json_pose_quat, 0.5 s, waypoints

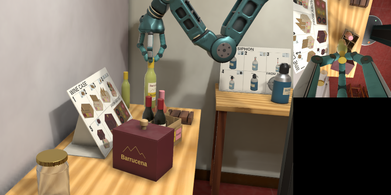R 474 49 332, 0 0 -100, -91 42 0, 17, tips 0 -16 151, 15 9 152, -15 9 151. Base. Camera 260 1240 537, 18 -94 -28, -98 -19 2
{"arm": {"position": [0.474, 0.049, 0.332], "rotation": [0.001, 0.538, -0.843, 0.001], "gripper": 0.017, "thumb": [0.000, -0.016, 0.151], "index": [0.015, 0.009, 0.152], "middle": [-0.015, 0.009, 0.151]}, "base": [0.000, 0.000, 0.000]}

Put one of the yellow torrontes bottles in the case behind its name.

{"arm": {"position": [0.455, 0.060, 0.323], "rotation": [0.002, 0.576, -0.818, -0.003], "gripper": 0.002, "thumb": [0.000, 0.003, 0.141], "index": [-0.011, -0.004, 0.135], "middle": [0.010, -0.001, 0.135]}}
